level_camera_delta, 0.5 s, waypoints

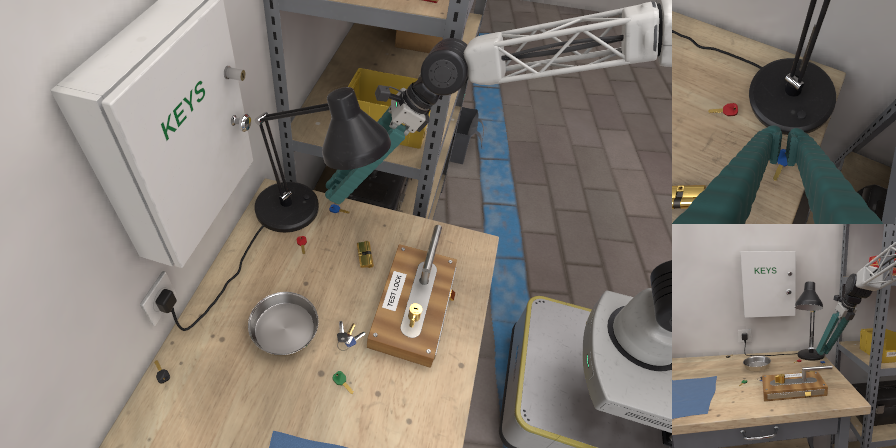R -4 895 855, -53 85 0, 3 2 100, 8. Camera 979, -1 77 64, 100 1 0

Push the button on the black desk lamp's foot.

R426521533501505501492
